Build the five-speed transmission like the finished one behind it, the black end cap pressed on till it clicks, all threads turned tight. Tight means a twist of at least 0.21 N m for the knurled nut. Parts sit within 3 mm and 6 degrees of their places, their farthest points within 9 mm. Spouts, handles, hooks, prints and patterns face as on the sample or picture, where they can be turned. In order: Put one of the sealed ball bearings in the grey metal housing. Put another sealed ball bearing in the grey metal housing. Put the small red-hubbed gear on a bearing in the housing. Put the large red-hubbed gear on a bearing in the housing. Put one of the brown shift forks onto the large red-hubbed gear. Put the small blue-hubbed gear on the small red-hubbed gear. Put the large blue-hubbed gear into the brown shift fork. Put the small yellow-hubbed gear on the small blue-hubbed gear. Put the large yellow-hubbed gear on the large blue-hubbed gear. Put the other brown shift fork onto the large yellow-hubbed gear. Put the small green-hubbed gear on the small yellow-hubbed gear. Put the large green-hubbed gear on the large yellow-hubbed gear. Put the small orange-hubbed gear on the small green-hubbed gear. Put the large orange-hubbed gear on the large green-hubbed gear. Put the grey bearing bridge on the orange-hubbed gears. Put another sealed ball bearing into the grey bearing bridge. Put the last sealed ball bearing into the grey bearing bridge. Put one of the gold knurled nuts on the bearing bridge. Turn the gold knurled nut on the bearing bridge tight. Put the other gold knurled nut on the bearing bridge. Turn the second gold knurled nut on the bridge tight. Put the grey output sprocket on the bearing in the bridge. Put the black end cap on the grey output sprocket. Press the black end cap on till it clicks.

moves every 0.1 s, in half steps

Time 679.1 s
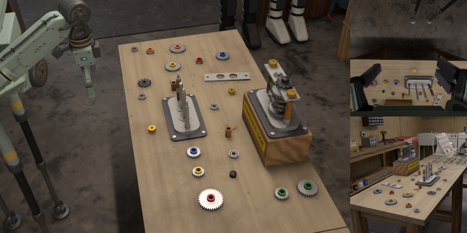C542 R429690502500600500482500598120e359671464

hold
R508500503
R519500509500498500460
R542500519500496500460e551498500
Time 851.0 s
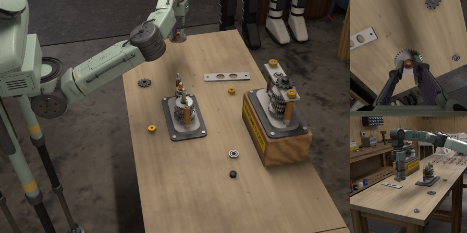C542 R495721621501600501407500536023e473676534

R505454397e506468404
R505458395e502476399
R505462393500502502500e498478402
R505468397e493484406
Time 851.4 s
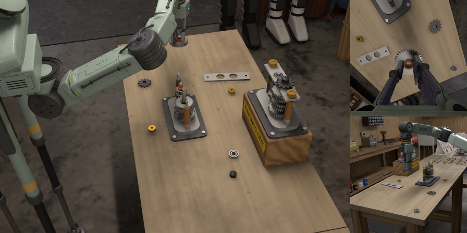C542 R496712599501600501407501536023e473670513

R505472395e489488407
R505476393e484490408
R506478389498502502500e479492405
R506480389e477498407
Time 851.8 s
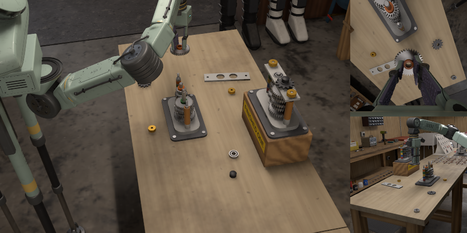C542 R497707577501600500407500537023e470668493

R506484389e472502408
R506488389e468506410
R505492391e465508415
R506496389e463514415
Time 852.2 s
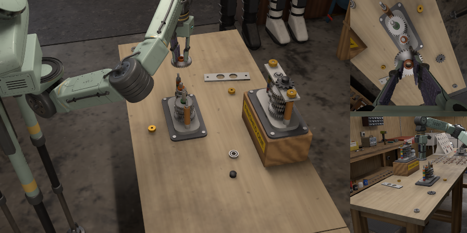C542 R498705554500600500407500538023e463669474

R505500393500502502500e462518421
R504512401e463524427
R503522417e467524440
R503526446e478520460
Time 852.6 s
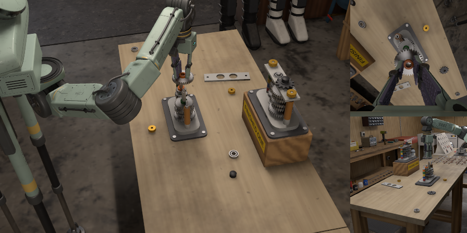C542 R499707533500600501408500538023e456674458

R502522474
R499514492
hold
hold
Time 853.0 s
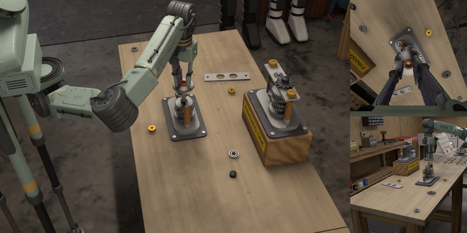C542 R499711529500600500408500538023e454676456

hold
R502504500500496498500
R502510500500494498500
R500518500500494500500
R498522500
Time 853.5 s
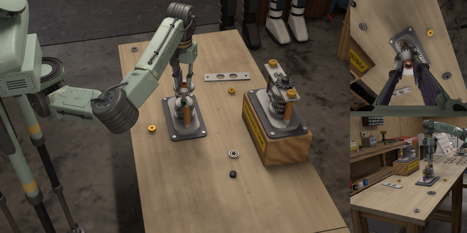C542 R500713530500600500406500535023e455677455

R498526500
R500528500
R500538500e499512494
R500548500
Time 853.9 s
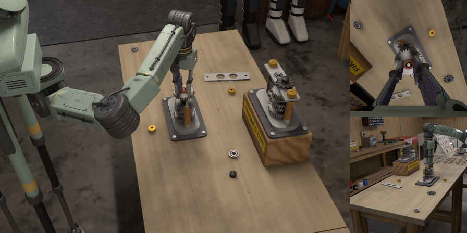C542 R499720530500600500406500535023e455680454

R500540500
R500524500
R500508500
R500502500
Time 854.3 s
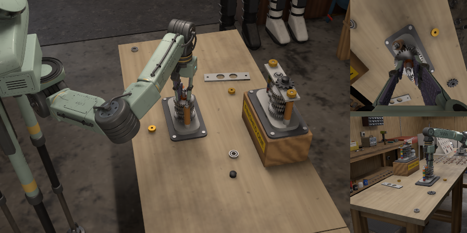C542 R499726530500600500406500535023e455684453

hold
hold
R500500500500500500510
R500500500500500500509
hold
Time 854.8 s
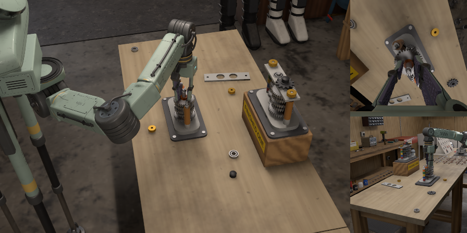C542 R499726530500600500406500535030e455684453

hold
hold
hold
R500494500
R500482500
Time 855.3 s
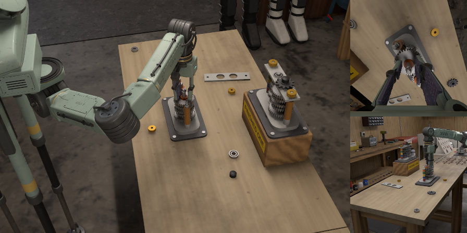C542 R499725530500600500406500535032e455683453

R500462500
R500442500e496470510
R502438511500504500500e501464518
R506454527500512500500e511466530
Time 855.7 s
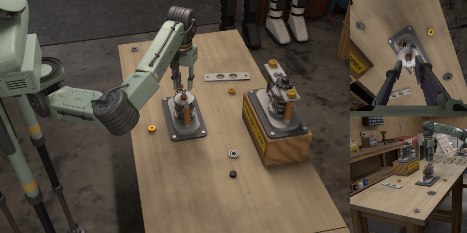C542 R500714531500600500407500537032e455678455

R516474551500522500531e523470546
R524490575500530500500e534472564
R534500593500536500500
R539508596500538500500
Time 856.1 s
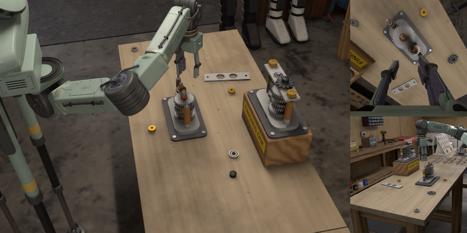C542 R505712547499600500418500557052e462673468

R544514592500540498500
R548518591500540498500e537494587
R553524588500538498500e532498588
R557530584500538498500e532510590
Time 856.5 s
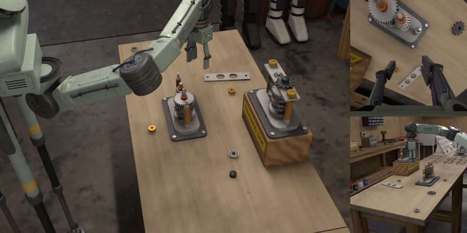C542 R515716566499600499437500578063e470671487

R560536579500538498500e528518588
R563540575502540498500e526524589
R566546569502540498500e522528591
R567552564500540498500
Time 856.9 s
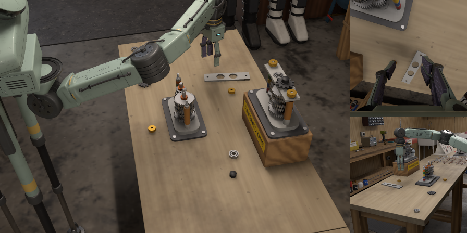C542 R529725581499600500462500592063e476676506

R566560557500538498500
R563566551500538498500
R556572542500536498500
R544576531500534498500
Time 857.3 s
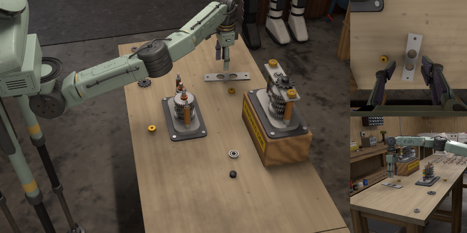C542 R540738591499600500487500599063e478686526

R531570519501528496500
R517552509501520496500
R506530501500512498500e502508498
hold
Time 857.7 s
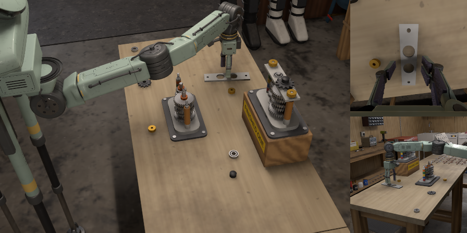C542 R543748593500600500501500600063e478692531

hold
hold
R502506500
R502514500
R502524500
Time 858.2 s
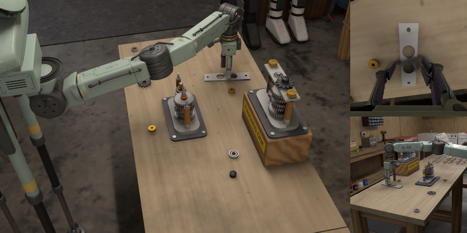C542 R544749593500600500501500600063e478692531

R500530500500498500500
R500528500
R500518500
R500508500
